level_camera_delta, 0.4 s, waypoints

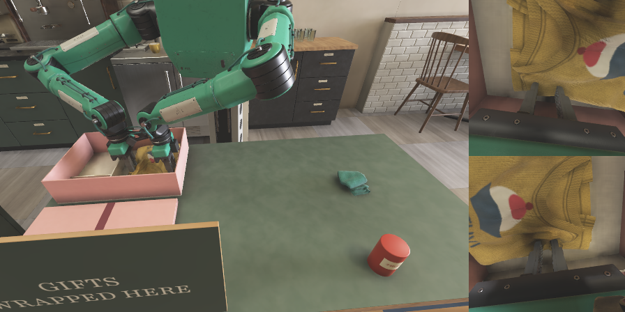R -378 512 617, 5 100 2, 6 1 -100, 16. L -233 516 608, 8 100 1, -5 -1 100, 30. Base. Camera 541, -1 61 79, 100 2 0

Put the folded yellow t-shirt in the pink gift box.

R501499491499500500514 L500501500500499499500 B500500500
